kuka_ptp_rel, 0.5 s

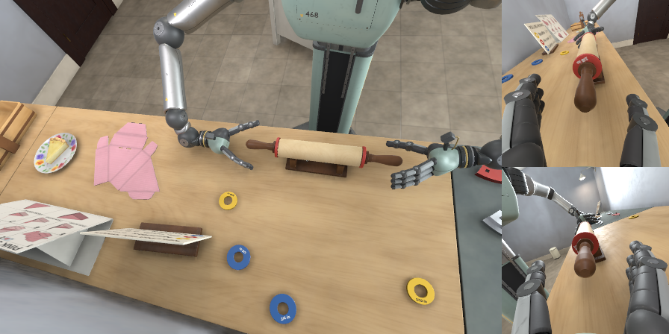R joints 48 58 -80 86 -34 69 132, 435 -150 80, -20 98 1, 94 20 -28, 126, tips 0 -75 146, 23 74 147, 0 73 147, -23 74 147. L joints 67 96 -120 115 3 48 115, 345 279 78, 29 -92 -25, -94 -22 -28, 126, tips 0 75 145, 23 -74 147, 0 -74 147, -23 -74 147. Torso joints 765. Base. Camera 776 148 806, -32 -32 -89, -42 89 -17

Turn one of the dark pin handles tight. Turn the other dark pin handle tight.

R: PTP_REL {A1 0.02, A2 -0.24, A3 -0.26, A4 -0.40, A5 -0.02, A6 0.12, A7 -0.26}
R: SET_thumb({thumb_x 0.0, thumb_y 1.6, thumb_z 0.4})
L: PTP_REL {A1 -3.53, A2 -0.54, A3 2.74, A4 -0.34, A5 1.14, A6 0.02, A7 0.29}
SET_torso({t1 2.2})
